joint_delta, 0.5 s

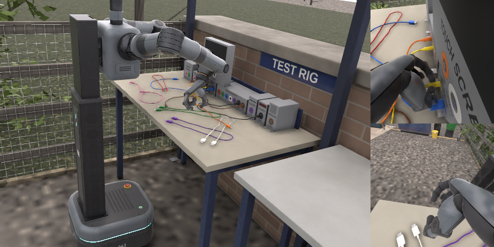R joints 67 110 -88 120 -85 103 44, 280 -438 991, 4 -47 -88, -97 18 -14, 18, tips 17 22 108, 26 70 109, 6 44 75, -13 40 67. L joints 86 30 -100 59 -106 75 -11, 675 101 880, 51 -17 -84, 21 -93 31, 0, tips 16 -36 108, 25 -59 111, 6 -45 63, -14 -43 56. Torso joints 677. Base. Camera -472 -1674 1568, 45 79 -41, 88 -46 7

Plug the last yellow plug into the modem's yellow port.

R500500500500500500500501t500500501i500500500m500500500r500500500 L501499500501500500501507t500506500i500494499m500501506r500501505 B500500500
